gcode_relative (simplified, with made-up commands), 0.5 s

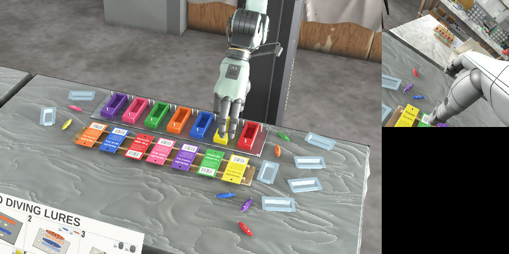R 705 102 265, 0 0 -100, 100 2 0, 110, tips 20 -9 148, 30 118 150, 8 122 150, -13 48 80. Base. Camera 1788 377 1113, -74 -27 -62, -36 93 2

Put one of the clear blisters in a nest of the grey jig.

G91 G1 X-35.1 Y85.7 Z-70.2 A0.0 B-1.0 C11.3 S71.1
M100 (thumb) 0.3 17.3 0.3
M100 (index) -0.1 -17.5 -0.1
M100 (middle) -0.1 -18.1 -0.1
